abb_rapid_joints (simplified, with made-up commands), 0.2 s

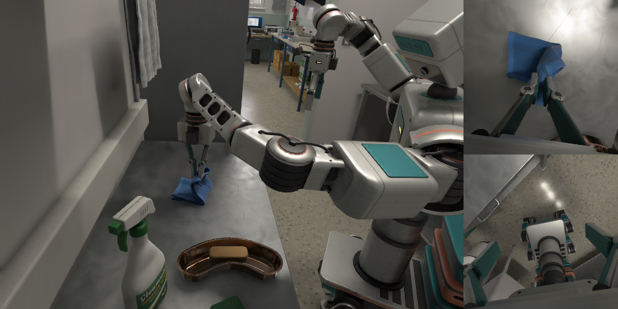R joints 136 13 -94 93 -87 114 -137, 419 -11 1175, 0 0 -100, 0 -100 0, 144. L joints 99 35 -82 66 135 -127 -2, 678 335 992, -1 0 -100, -97 -22 1, 9. Torso joints 246. Camera 280 980 1474, 35 -80 -48, -90 -43 6
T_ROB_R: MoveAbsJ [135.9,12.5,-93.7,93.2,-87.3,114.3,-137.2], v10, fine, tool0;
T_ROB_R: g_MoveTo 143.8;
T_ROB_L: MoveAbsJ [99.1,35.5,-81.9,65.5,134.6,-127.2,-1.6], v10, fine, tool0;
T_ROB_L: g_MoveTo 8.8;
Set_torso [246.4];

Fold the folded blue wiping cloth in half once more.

T_ROB_R: g_MoveTo 144.0;
T_ROB_L: MoveAbsJ [98.2,33.4,-80.9,60.9,131.8,-126.4,-5.0], v100, fine, tool0;
T_ROB_L: g_MoveTo 4.5;
